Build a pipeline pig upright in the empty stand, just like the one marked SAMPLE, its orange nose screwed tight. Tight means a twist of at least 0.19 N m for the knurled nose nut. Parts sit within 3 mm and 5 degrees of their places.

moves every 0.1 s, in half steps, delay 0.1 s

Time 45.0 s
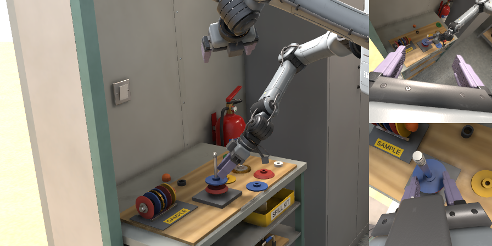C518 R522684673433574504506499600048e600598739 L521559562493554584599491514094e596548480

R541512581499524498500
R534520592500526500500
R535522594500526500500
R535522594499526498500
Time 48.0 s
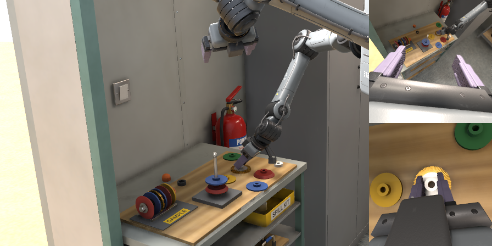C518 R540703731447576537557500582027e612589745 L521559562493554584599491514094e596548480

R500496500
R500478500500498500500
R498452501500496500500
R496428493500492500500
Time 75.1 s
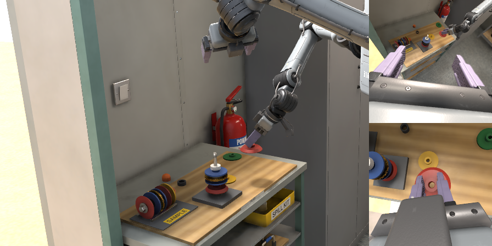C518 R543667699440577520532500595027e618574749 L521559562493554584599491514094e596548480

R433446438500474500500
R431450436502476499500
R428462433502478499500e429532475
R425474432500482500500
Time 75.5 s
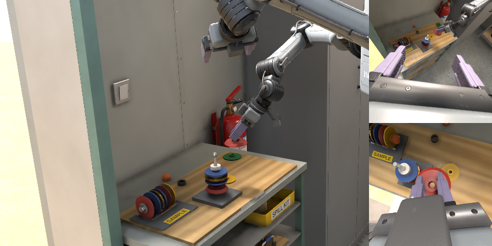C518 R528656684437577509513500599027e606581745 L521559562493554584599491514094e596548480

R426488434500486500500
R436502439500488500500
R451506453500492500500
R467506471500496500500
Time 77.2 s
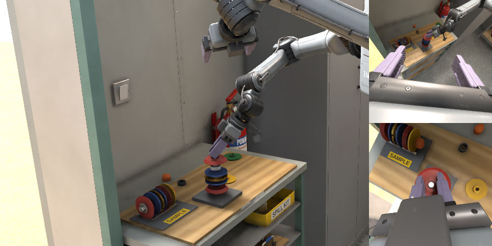C518 R512668670437577503504500600027e592594735 L521559562493554584599491514094e596548480

R500518500
hold
hold
R500500500500500500521
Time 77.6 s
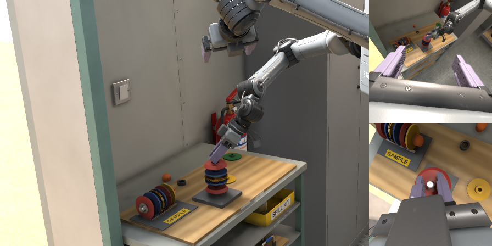C518 R512671670436577503504500600027e592594735 L521559562493554584599491514094e596548480

hold
hold
hold
hold
hold
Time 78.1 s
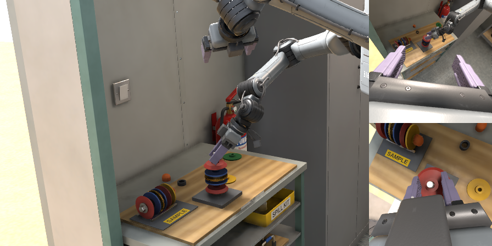C518 R512671670437577503504500600048e592594735 L521559562493554584599491514094e596548480

R502498499
R516492499
R534484501
R548478518500504500500
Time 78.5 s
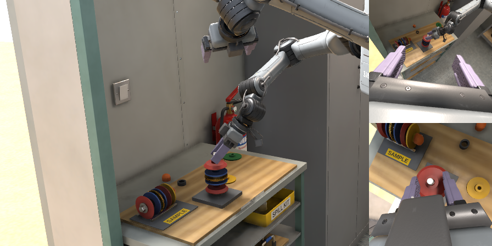C518 R516669670436577502504500600048e594593737 L521559562493554584599491514094e596548480

R554474537500510500500
R546488563500516500500
R526506584501522502500
R514534586501524502500
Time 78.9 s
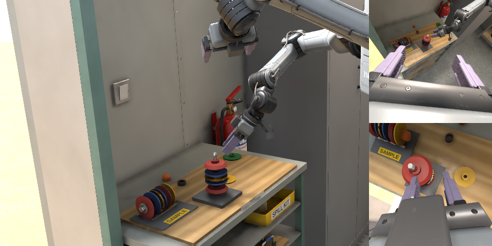C518 R525666683437577510516500599048e603587743 L521559562493554584599491514094e596548480

R510560577501520502500
R511576564501516502500
R509582558501516502500e504514499
R507580548501514502500e494518496
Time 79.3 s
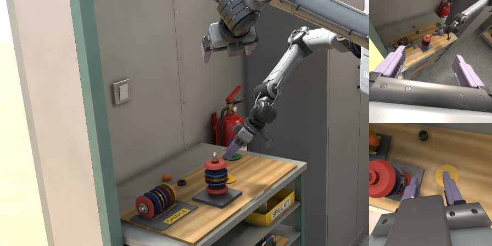C518 R527682699438576519530500595048e607588744 L521559562493554584599491514094e596548480

R505572540501510502500
R504558532500508500500
R505540522500506500500
R502520512
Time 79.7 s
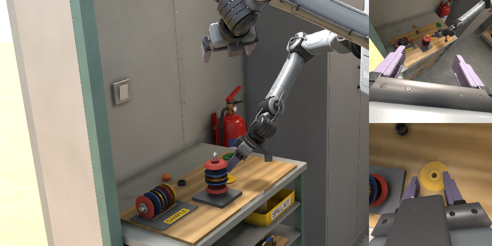C518 R528695706439576524536500593048e606592743 L521559562493554584599491514094e596548480

hold
R500500500
hold
R500502500
R487514504
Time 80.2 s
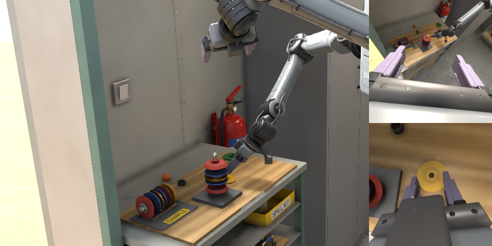C518 R528696706439576524536500593048e606593743 L521559562493554584599491514094e596548480

R472528509
R472534509
R481534506
R491522503
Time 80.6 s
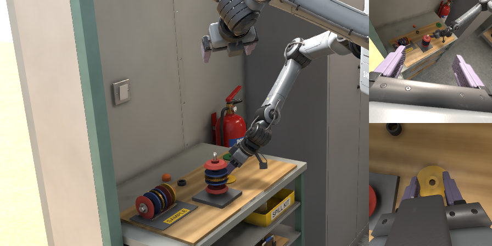C518 R523703708439576524536500593048e603598740 L521559562493554584599491514094e596548480

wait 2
R501500502
R500500500500500500460
R500500500500500500460
R500500500500500500460
hold
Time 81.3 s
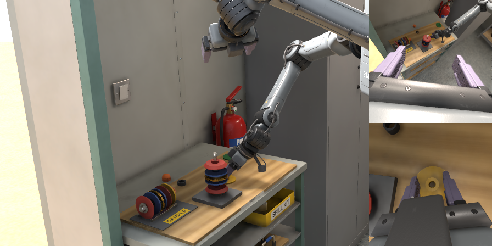C518 R523704708439576524536500593048e603598739 L521559562493554584599491514094e596548480

hold
R500500500500500500463
hold
hold
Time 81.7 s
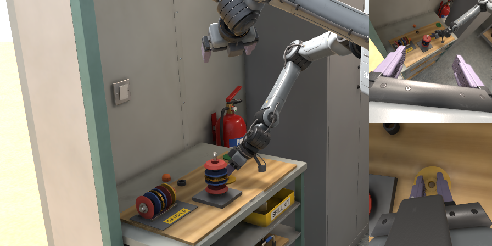C518 R523704708439576524536500593025e603598739 L521559562493554584599491514094e596548480

R500498500
R500482500
R500462500
R498436501500498500500
R499418496500496500500
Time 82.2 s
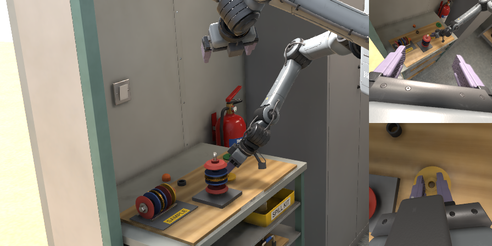C518 R523698708439576524536500593025e605593742 L521559562493554584599491514094e596548480

R497406492500494500500
R496404487500492500500
R492402477500488500500
R489406466500484500500
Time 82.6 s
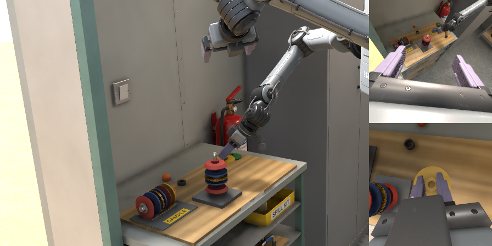C518 R522677706437575520531500595025e610583746 L521559562493554584599491514094e596548480

R485416448500480500500
R479430431499476498500
R477450417499476498500
R474466408500480500500e446522478
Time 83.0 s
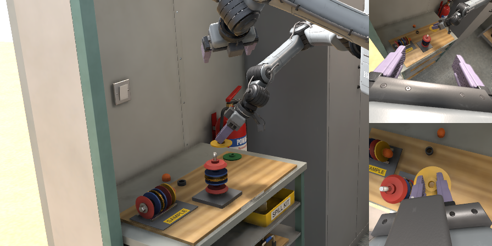C518 R518660693435576510515500599025e607582745 L521559562493554584599491514094e596548480

R474486409500486500500e436528471
R475500418500490500500e436530464
R483506434500494500500e450530468
R487506454
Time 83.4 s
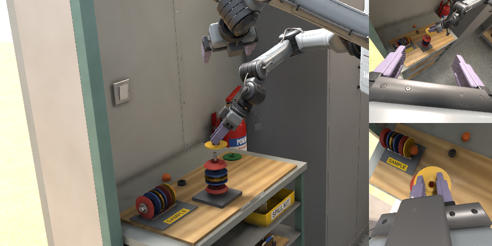C518 R513657674435576503504500600025e593588738 L521559562493554584599491514094e596548480

R492506477500498500500
R497502492
hold
hold
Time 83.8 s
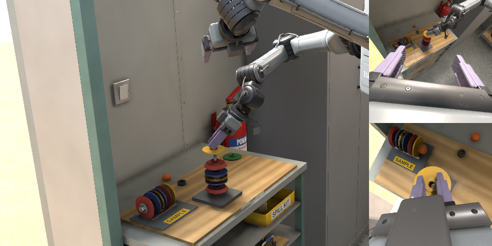C518 R512658670435576502503500600025e591590736 L521559562493554584599491514094e596548480

hold
hold
hold
R501500502
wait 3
R503510501
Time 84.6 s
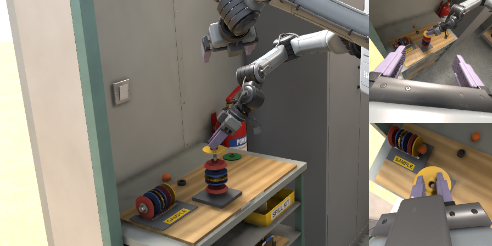C518 R512658670435576502503500600025e591590736 L521559562493554584599491514094e596548480

R503520503
R503526501
R500526500
R500528500
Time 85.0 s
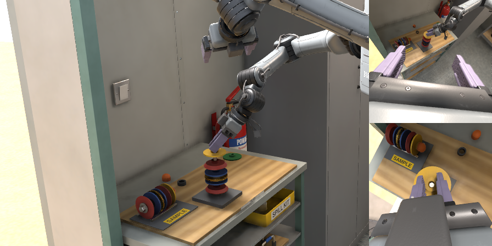C518 R512663670435576502503500600025e592591737 L521559562493554584599491514094e596548480

R500528500
R502518499
R500504500
hold
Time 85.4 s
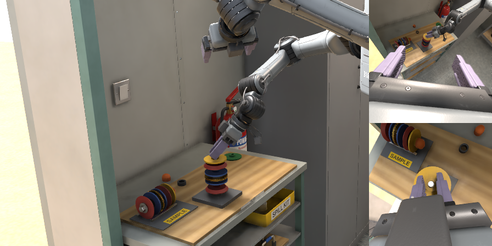C518 R512667670435576502503500600025e593593736 L521559562493554584599491514094e596548480

hold
R500500500500500500531
hold
hold
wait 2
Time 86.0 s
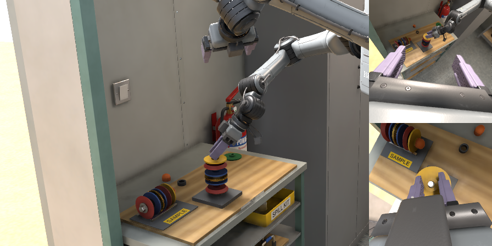C518 R512667670435576502503500600047e593593736 L521559562493554584599491514094e596548480

hold
R511494501
R530484501
R532474513500504500500
